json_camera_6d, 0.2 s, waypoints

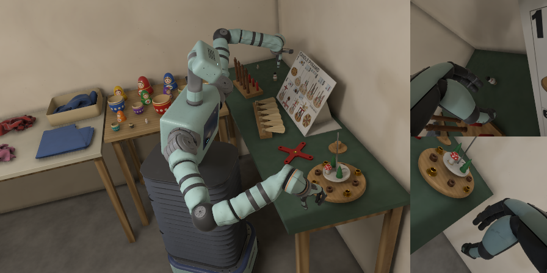R 365 231 1247, 15 81 57, 90 -35 25, 35, tips 12 15 104, 18 63 106, 4 63 105. L 414 -410 2062, 10 77 63, -17 63 -75, 42, tips 13 -12 104, 18 -67 105, 3 -67 105. Base. Camera 1897, -16 -81 -57
{"right": {"position": [0.365, 0.231, 1.247], "rotation": [-0.402, -0.478, 0.781, 0.902, -0.351, 0.250], "gripper": 0.035, "thumb": [0.012, 0.015, 0.104], "index": [0.018, 0.063, 0.106], "middle": [0.004, 0.063, 0.105]}, "left": {"position": [0.414, -0.410, 2.062], "rotation": [0.981, 0.030, -0.190, -0.166, 0.635, -0.755], "gripper": 0.042, "thumb": [0.013, -0.012, 0.104], "index": [0.018, -0.067, 0.105], "middle": [0.003, -0.067, 0.105]}, "base": [0.000, 0.000, 0.000]}

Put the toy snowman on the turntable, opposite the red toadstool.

{"right": {"position": [0.365, 0.231, 1.247], "rotation": [-0.402, -0.477, 0.781, 0.902, -0.351, 0.250], "gripper": 0.035, "thumb": [0.013, 0.015, 0.104], "index": [0.018, 0.063, 0.106], "middle": [0.004, 0.063, 0.105]}, "left": {"position": [0.417, -0.423, 2.116], "rotation": [0.994, -0.029, -0.104, -0.062, 0.638, -0.768], "gripper": 0.042, "thumb": [0.013, -0.012, 0.104], "index": [0.018, -0.067, 0.105], "middle": [0.004, -0.067, 0.105]}, "base": [0.000, 0.000, 0.000]}
